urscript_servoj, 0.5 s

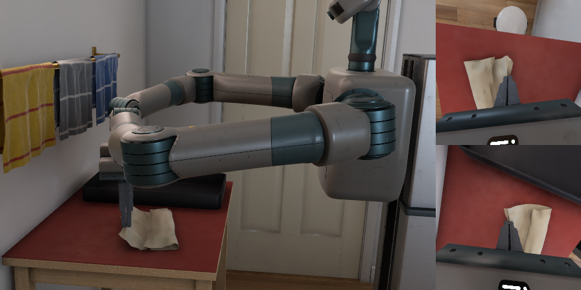R joints 91 18 -98 84 92 -82 -38, 660 -52 60, 0 0 -100, -97 -24 0, 2. L joints 83 24 -87 95 83 -90 -2, 618 77 54, 1 0 -100, 96 29 1, 1. Torso joints 626. Base. Camera 272 1220 539, 10 -97 -23, -99 -11 3
servoj([1.5928, 0.3201, -1.7153, 1.4730, 1.5970, -1.4311, -0.6617]) # right
rq_move(252) # right
servoj([1.4569, 0.4200, -1.5262, 1.6667, 1.4569, -1.5769, -0.0315]) # left
rq_move(253) # left
set_torso([0.626])
set_base([0.000, 0.000, 0.0000])

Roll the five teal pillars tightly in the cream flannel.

servoj([1.6608, 0.3899, -1.7085, 1.6582, 1.6341, -1.4535, -0.5520]) # right
rq_move(254) # right
servoj([1.4952, 0.4293, -1.5015, 1.7931, 1.4982, -1.6246, 0.0495]) # left
rq_move(252) # left
set_torso([0.625])
